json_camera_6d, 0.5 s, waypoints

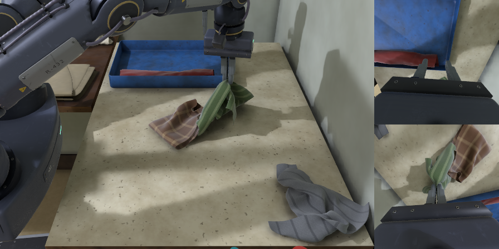R 103 -116 967, 5 78 63, -97 -12 22, 3. L 83 -287 1173, 0 81 59, 100 0 -1, 46. Base. Camera 611, 0 -81 -59
{"right": {"position": [0.103, -0.116, 0.967], "rotation": [-0.245, 0.620, -0.745, -0.968, -0.119, 0.220], "gripper": 0.003}, "left": {"position": [0.083, -0.287, 1.173], "rotation": [0.009, -0.589, 0.808, 1.000, 0.002, -0.010], "gripper": 0.046}, "base": [0.000, 0.000, 0.000]}

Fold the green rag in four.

{"right": {"position": [0.122, -0.101, 0.914], "rotation": [-0.214, 0.596, -0.774, -0.976, -0.093, 0.199], "gripper": 0.003}, "left": {"position": [0.083, -0.287, 1.173], "rotation": [0.009, -0.589, 0.808, 1.000, 0.002, -0.010], "gripper": 0.046}, "base": [0.000, 0.000, 0.000]}
